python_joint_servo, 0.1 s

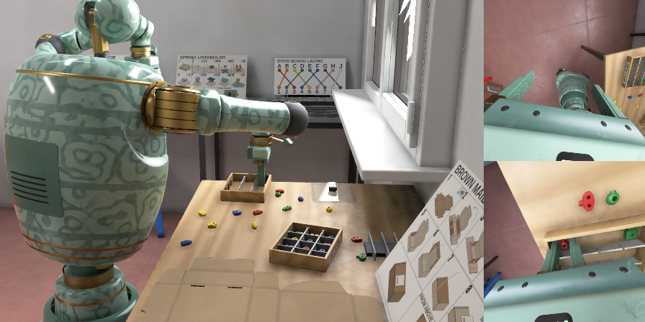R joints 90 33 -92 83 -128 96 87, 568 -186 19, 0 0 -100, -91 -42 0, 20. L joints 125 46 -93 103 152 -124 102, 488 219 283, 0 0 -100, 0 -100 0, 110. Torso joints 242. Base. Camera -831 -987 574, 81 51 -29, 53 -85 -1
right.servo_j([1.573, 0.576, -1.610, 1.444, -2.231, 1.674, 1.521])
right.gripper.move(0.020)
left.servo_j([2.184, 0.797, -1.615, 1.792, 2.659, -2.169, 1.777])
left.gripper.move(0.110)
torso.move(0.242)
base.move(0.000, 0.000, 0.000)

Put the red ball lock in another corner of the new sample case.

right.servo_j([1.574, 0.574, -1.610, 1.441, -2.230, 1.675, 1.518])
right.gripper.move(0.014)
